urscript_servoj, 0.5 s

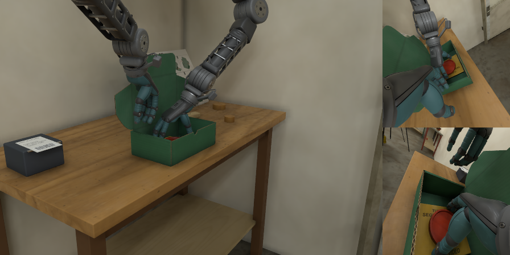R joints -21 28 -72 88 -47 -25 47, 7 -1 30, 0 -1 -100, 50 87 -1, 96, tips 15 -12 123, 21 106 124, 4 107 125, -12 107 122. L joints -49 52 -46 124 -16 -35 -6, -8 165 146, 3 25 -97, -22 95 24, 45, tips 14 -16 124, 21 -76 125, 4 -77 126, -13 -77 121. Torso joints 736. Base. Camera -665 870 419, 55 -78 -30, -82 -57 1
servoj([-0.3730, 0.4801, -1.2582, 1.5316, -0.8118, -0.4418, 0.8246]) # right
rq_move(0) # right
set_thumb([0.015, -0.012, 0.123]) # right
set_index([0.021, 0.106, 0.124]) # right
set_middle([0.004, 0.107, 0.125]) # right
set_ring([-0.012, 0.107, 0.122]) # right
servoj([-0.8524, 0.9051, -0.8084, 2.1575, -0.2733, -0.6108, -0.1049]) # left
rq_move(135) # left
set_thumb([0.014, -0.016, 0.124]) # left
set_index([0.021, -0.076, 0.125]) # left
set_middle([0.004, -0.077, 0.126]) # left
set_ring([-0.013, -0.077, 0.121]) # left
set_torso([0.736])
set_base([0.000, 0.000, 0.0000])

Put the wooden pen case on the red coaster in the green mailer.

servoj([-0.3739, 0.5099, -1.2738, 1.5979, -0.7714, -0.4799, 0.7889]) # right
rq_move(134) # left
set_index([0.021, -0.077, 0.125]) # left
set_ring([-0.013, -0.076, 0.122]) # left
set_base([0.000, 0.000, 0.0004])
